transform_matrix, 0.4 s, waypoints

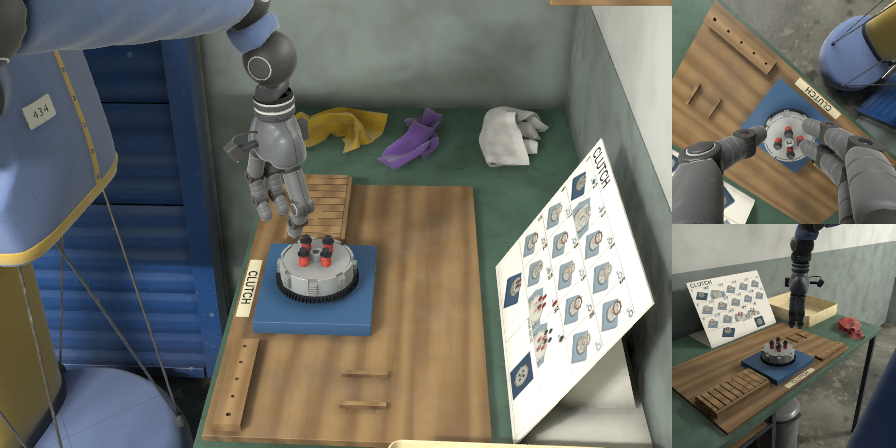R 624 -156 1000, 1 1 -100, -73 68 -1, 44, tips 0 -34 177, 15 32 178, -15 32 178. Base. Camera 1049 -1318 1805, -23 80 -56, 96 26 -3
matrix: -0.685 -0.729 0.015 0.624 -0.729 0.685 0.005 -0.156 -0.014 -0.007 -1.000 1.000; gripper: 0.044; thumb: 0.000 -0.034 0.177; index: 0.015 0.032 0.178; middle: -0.015 0.032 0.178
base: 0.000 0.000 0.000

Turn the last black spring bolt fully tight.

matrix: -0.940 -0.342 0.007 0.605 -0.342 0.940 0.002 -0.252 -0.008 0.000 -1.000 1.041; gripper: 0.050; thumb: 0.000 -0.037 0.177; index: 0.015 0.036 0.178; middle: -0.015 0.035 0.178
